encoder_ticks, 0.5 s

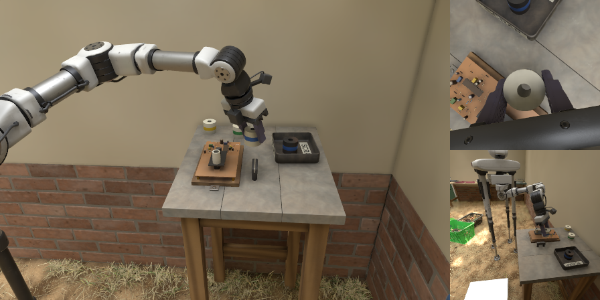R joints -51 103 89 92 98 83 -73, 858 75 115, 35 18 -92, 50 -87 1, 45. Torso joints 542. Camera 590 -670 496, 21 85 -47, 97 -26 -3
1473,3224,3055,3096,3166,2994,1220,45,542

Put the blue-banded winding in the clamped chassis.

1329,3229,3039,3285,3173,3033,1050,36,542
